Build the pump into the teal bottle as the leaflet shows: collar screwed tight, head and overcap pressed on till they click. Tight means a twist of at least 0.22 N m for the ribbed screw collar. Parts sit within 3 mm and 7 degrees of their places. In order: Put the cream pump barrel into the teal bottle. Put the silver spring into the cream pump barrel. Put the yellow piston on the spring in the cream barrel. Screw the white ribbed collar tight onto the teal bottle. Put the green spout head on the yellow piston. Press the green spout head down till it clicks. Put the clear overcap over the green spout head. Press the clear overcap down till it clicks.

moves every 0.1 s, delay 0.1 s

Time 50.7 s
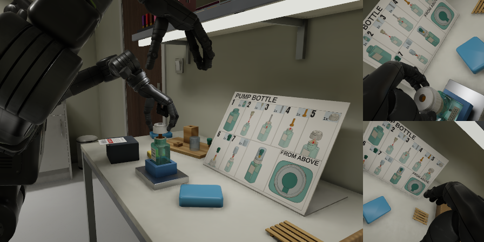C511 R493499391500600500592500539096t515488623i521606624m504606625r487607622l472604602e450501326 L478546455500600498400500501039t515481624i524426625m506426625r490458556l478458551e422500530

L498505501500495500500
L498504501500495500500
L498503501500495499500e501497496
L498502501500494499500
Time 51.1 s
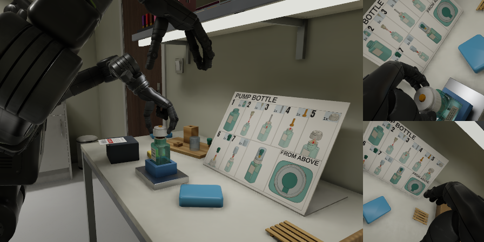C511 R493499391500600500592500539096t515488623i521606624m504606625r487607622l472604602e450501326 L478548455500600498400500496039t515481624i524426625m506426625r490458556l478458551e423500529

L499502500500493500500
L499501500500493500500
L499501500500494500500
L498502501500494500500
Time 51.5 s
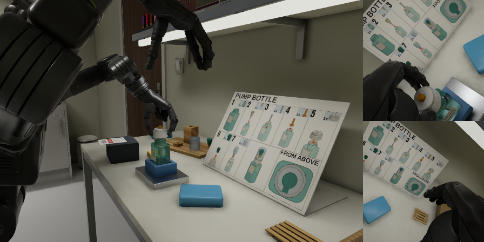C511 R493499391500600500592500539096t515488623i521606624m504606625r487607622l472604602e450501326 L478550455501600498401500486039t515481624i524426625m506426625r490458556l478458551e424499527

L498502501500493500500
L499501501500493500500
L499501500500494500500
L499502500500494500500
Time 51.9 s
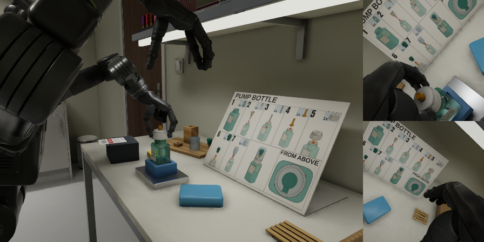C511 R493499391500600500592500539096t515488623i521606624m504606625r487607622l472604602e450501326 L478551455501600498403500477039t515481624i524426625m506426625r490458556l478458551e425498525

L499502501500494500500
L499501501500495500500
L498501501500496500500
L498502500
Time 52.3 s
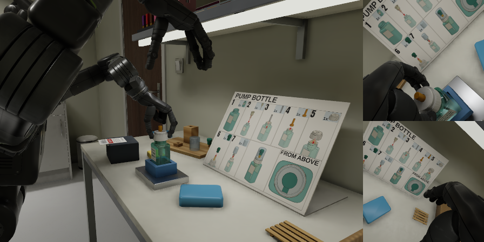C511 R493499391500600500592500539096t515488623i521606624m504606625r487607622l472604602e450501326 L478552455501600498405500469039t515481624i524426625m506426625r490458556l478458551e426498523

L499503500
L499503500t503480496r499499499
L499499501
hold
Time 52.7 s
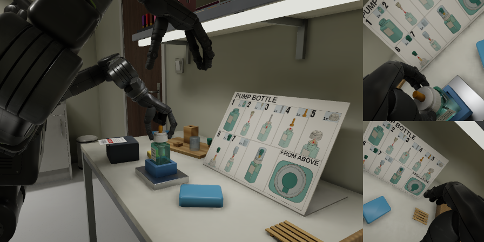C511 R492499391500600500592500539096t515488623i521606624m504606625r487607622l472604602e450501326 L478553455501600498406500467039t515481624i524426625m506426625r490457556l478458551e426499523

hold
hold
hold
hold
L499499500500512500500
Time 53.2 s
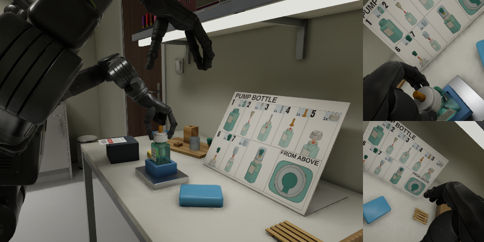C511 R493499391500600500592500539096t515488623i521606624m504606625r487607622l472604602e450501326 L478553455501600498406500467039t515481624i524426625m506426625r490457556l478458551e426499523

L499499500500524500500
L498500501500537500500
L498500501500546500500e488521532
L498500501499549499500
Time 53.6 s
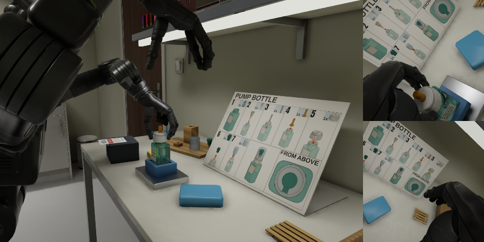C511 R493499391500600500592500539096t515488623i521606624m504606625r487607622l472604602e450501326 L478553455499600498400499507039t516481624i524426625m506427624r490457556l478458551e424503530

L499500500499548499500
L499500500500548500500t500480495m500508498
L499499500500548500500
L499500501500548499500
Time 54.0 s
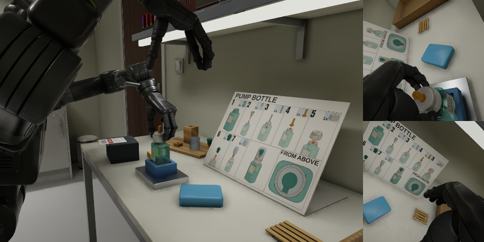C511 R493499391500600500592500539096t515488623i521606624m504606625r487607622l472604602e450501326 L478553455498600499428500570039t516481624i524426625m506426625r490457556l478458551e421514539

L499500501500548499500
L498499501500549499500
L499500501500550499500e521512470
L499500500500545500500
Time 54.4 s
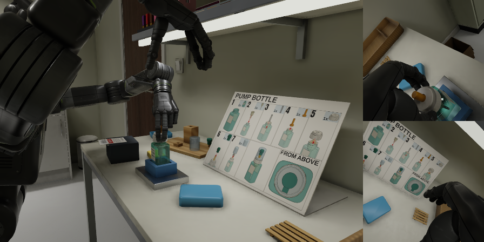C511 R493499391500600500592500539096t515488623i521606624m504606625r487607622l472604602e450501326 L478553455498600499500501600039t516480624i524426625m506426625r490457556l478458551e429526531

L498499500500537500500t500481496
L498499501500524499500t500491498i499505499m500504499
L499499501500511499500t501500500i500499500m500499500
Lt500501500
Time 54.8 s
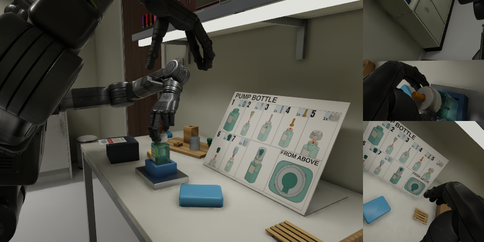C511 R493499391500600500592500539096t515488623i521606624m504606625r487607622l472604602e450501326 L478553455498600500537501593041t516482624i524425625m506426625r490457556l478458551e433526522

L498499501501499500500t500501500i500498500m500498500
L498499501501492500500t500502500i500498500m500498500
L499499501500481500500t500503500i500497500m500497500e492498517
L499500501500468500500t500506500i500495500m500495500r500501502l500501501
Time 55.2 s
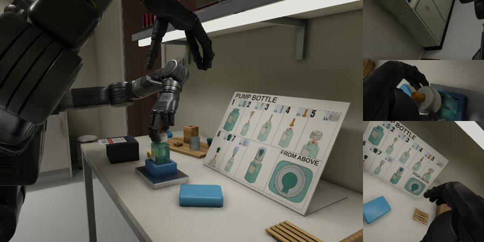C511 R493499391500600500592500539096t515488623i521606624m504606625r487607622l472604602e450501326 L478553455498600500529500596045t516483624i524423625m506423625r490457556l478458551e433526523

L499499501500457499500t499504500r500502506l501502505
L498498500500452499500r500501504l500502504e478486531
L498498500499450500500r501503504l501502506
L498498500499452500500r501502504
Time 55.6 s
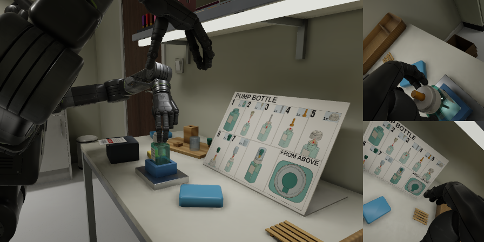C511 R492498391500600500592500539096t515488623i521606624m504606625r487607622l472604602e450501326 L478553456499600500468499595054t515488624i524419625m506419625r490459560l478460555e426523536

L499499500499453500500l501500504
L499499499499453500500r500500502l500500502e493466498
L499499500499453500500r499500501
L499498500499453500500r499499501
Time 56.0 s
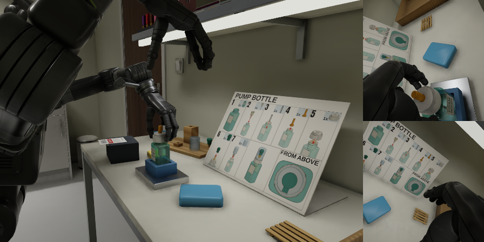C511 R493499391500600500592500539096t515488623i521606624m504606625r487607622l472604602e450502326 L478553455499600498415500553054t515488624i524418625m506419625r491461564l479461559e420511539

L499498500499451500500r500499501
L499499500500452500500t500496500i500504500m500503500r500499501
L499499500500460500500t500495500i500505500m500505500e512481466
L499499500500470500500t500495500i500505500
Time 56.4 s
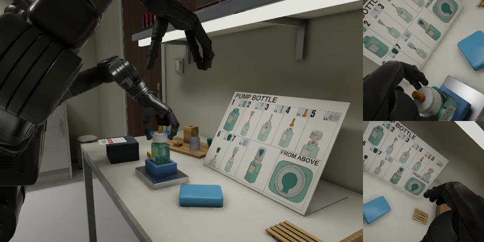C511 R493499391500600500592500539096t515488623i521606624m504606625r487607622l472604602e450502326 L478553455501600498401501488051t515486624i524421625m506420625r490460566l478461560e423500529

L499498501500483500500t500496500i500505500m500504500
L498499501t500496500i500505500m500504500
Lt500501500i500505500m500504500
Lt500497500i499501500m500501500
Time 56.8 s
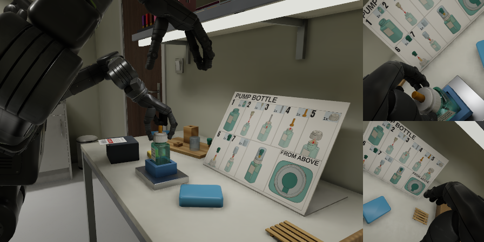C511 R493499391500600500592500539096t515488623i521606624m504606625r487607622l472604602e450501326 L478553455501600498406500467043t515484624i524427625m506425625r490460566l478461560e425497523

Lt501488498i499503499m500503499r500500498l501499498
Lt502479496i499506498m500506498r500500497
Lt501480496i499509498m500508497r500500497l501500497
Lt501480496i499511498m500511497r500500497l501500498
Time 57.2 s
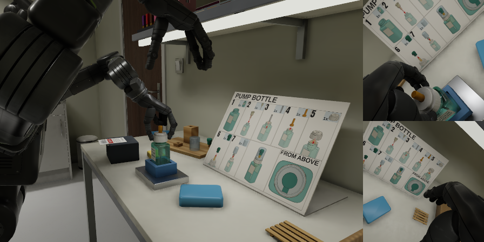C511 R493499391500600500592500539096t515488623i521606624m504606625r487607622l472604602e450501326 L478553455501600498405500468040t515481624i524426625m506425625r490460563l479460558e425497522

Lt501481496r500500497l500500498
Lr500500497l500500498
L498499500r500500497l500500498
hold
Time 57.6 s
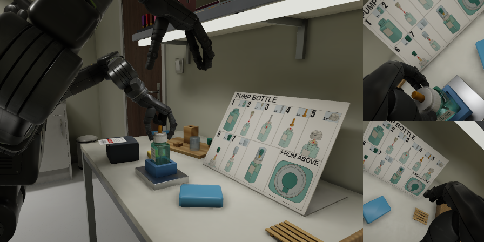C511 R493499391500600500592500539096t515488623i521606624m504606625r487607622l472604602e450501326 L478553455501600498405500468040t515481624i524427625m507426625r490460560l479460554e425497522

L498499501500507500500r500499497l500499498
L499499501500518500500
L499499501500531500500
L498499501499542500500t501480496m499510498r500499499l500499498e489518531
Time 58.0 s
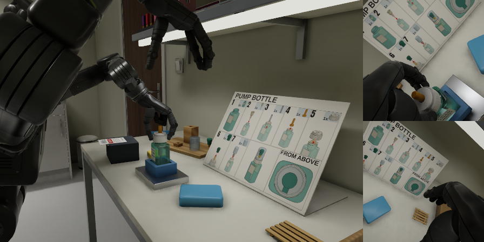C511 R493499391500600500592500539096t515488623i521606624m504606625r487607622l472604602e450501326 L478553455500600498400500492040t515481624i524427625m507426625r490459557l478459552e424500529

L498499501499547500500
L498499501500548500500
L499499500500547500500r499498499
L499500500499547500500
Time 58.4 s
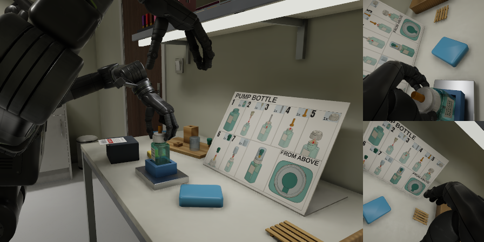C511 R493499391500600500592500539096t515488623i521606624m504606625r487607622l472604602e450502326 L478553455499600499418500557039t515481624i524427625m506426625r490458556l478459551e420510539

L499499501499546500500
L499499501500547499500
L499500501500549499500
L499500501500551500500
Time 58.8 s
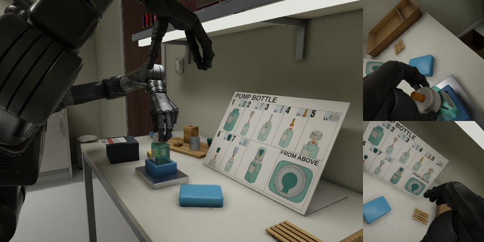C511 R493499391500600500592500539096t515488623i521606624m504606625r487607622l472604602e450502326 L478553455498600499463500593039t516481624i524427625m506426625r490457556l478459551e423520539

L499499500500549500500
L499499500500541499500
L498499500500531499500t500486497i499507499m500507498
L498499501500517500500t500496500i500502500m500502500
